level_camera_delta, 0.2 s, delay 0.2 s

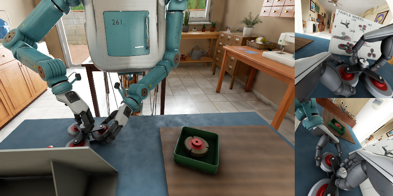R -235 367 460, -1 100 1, 77 1 -64, 37, tips 14 21 124, 24 73 125, 6 73 125. L -178 409 480, -80 57 -20, -25 -1 97, 72, tips 14 -5 124, 24 -91 126, 6 -92 125. Base. Camera 437, 0 48 88, 100 1 0

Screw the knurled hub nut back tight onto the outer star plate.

R499499498501417499499t500500500i500500500m500500500 L500500500500500500485t501469496i499514500m499516499
